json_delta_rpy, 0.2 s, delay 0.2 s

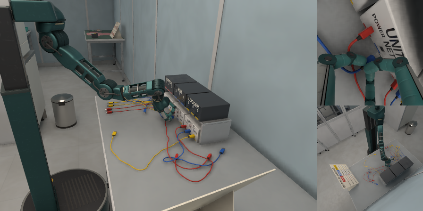R 582 -311 25, 57 -13 -81, 22 -93 30, 8, tips 0 -17 138, -3 -2 128, -14 8 138. Base. Camera -51 -1184 596, 48 77 -42, 86 -52 3

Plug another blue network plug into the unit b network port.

{"arm": {"position": {"x": 5.5, "y": -0.4, "z": 0.5}, "rotation": {"roll": -0.5, "pitch": -0.4, "yaw": 1.9}, "grip": 0.00}}
